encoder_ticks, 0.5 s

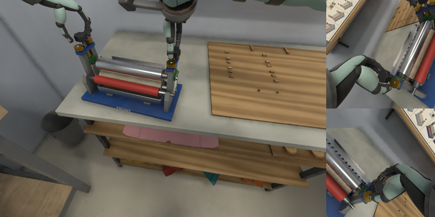R joints 127 44 -81 90 114 -108 120, 591 -22 196, -3 1 -100, 98 -20 -3, 42, tips 12 12 105, 18 66 106, 3 67 105. L joints 99 66 -50 75 119 -93 23, 667 245 196, 0 4 -100, -81 59 3, 41, tips 12 -14 104, 18 -67 105, 3 -68 105. Torso joints 126. Base. Head 0 34. Camera 233 2 402, 62 0 -78, 0 -100 0
3495,2547,1131,3074,3343,816,3412,42,12,12,105,18,66,106,3,67,105,3174,2798,1474,2899,3401,995,2311,41,12,-14,104,18,-67,105,3,-68,105,126,0,0,2048,2048,2440

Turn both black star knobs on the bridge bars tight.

3290,2609,1384,3078,3324,1017,2653,42,13,12,105,18,67,106,3,66,106,3310,2783,1269,2991,3237,850,3086,41,13,-13,104,17,-66,105,3,-67,105,126,0,0,2048,2048,2439
